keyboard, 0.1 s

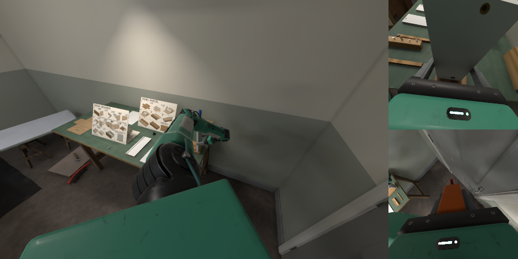R 354 109 -319, 40 83 38, 55 11 -83, 42. L 48 692 766, -78 52 34, 40 0 92, 90. Base. Head 72 37. Camera 808, 0 61 79, 100 0 0

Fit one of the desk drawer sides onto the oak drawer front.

R> x10 L> z16
